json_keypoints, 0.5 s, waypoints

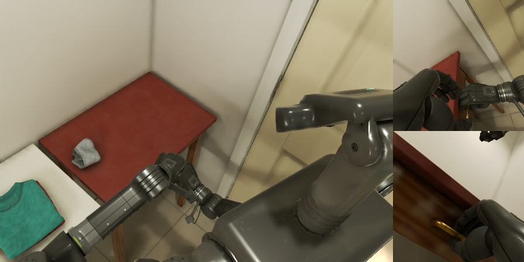R 484 -54 695, 89 30 -34, 32 11 94, 5, tips 15 37 123, 20 58 123, 4 56 123, -12 61 120, -27 60 109. L 359 -2 860, 11 -17 -98, -54 81 -21, 44, tips 15 -17 124, 21 -76 125, 4 -76 125, -13 -77 121, -28 -79 109. Base. Camera -42 326 1699, 48 -44 -76, -54 -83 14
{"right": {"points": [377.2, -89.6, 735.8, 480.2, -55.1, 683.1, 488.3, -52.3, 706.9], "thumb": [14.9, 36.8, 123.2], "index": [20.3, 58.0, 123.4], "middle": [4.0, 56.1, 123.3], "ring": [-12.4, 61.0, 120.1], "little": [-27.5, 59.6, 108.9]}, "left": {"points": [345.4, 19.5, 977.5, 341.9, 24.4, 853.5, 376.5, -27.5, 866.8], "thumb": [14.9, -17.2, 124.2], "index": [20.8, -76.0, 125.3], "middle": [3.9, -76.0, 125.3], "ring": [-12.8, -76.7, 121.4], "little": [-27.7, -79.0, 109.3]}, "base": [0.0, 0.0, 0.000]}

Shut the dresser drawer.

{"right": {"points": [374.1, -91.3, 735.6, 472.8, -58.0, 670.9, 489.1, -52.6, 718.1], "thumb": [15.2, 24.1, 124.7], "index": [21.3, 68.4, 125.2], "middle": [4.1, 70.1, 125.0], "ring": [-12.4, 69.6, 121.7], "little": [-27.5, 72.0, 109.0]}, "left": {"points": [345.4, 19.4, 977.5, 341.9, 24.5, 853.4, 376.6, -27.6, 866.8], "thumb": [15.0, -17.0, 124.2], "index": [20.7, -76.1, 125.2], "middle": [4.0, -76.1, 125.2], "ring": [-12.8, -76.8, 121.3], "little": [-27.7, -79.2, 109.3]}, "base": [-0.1, 0.0, 0.000]}
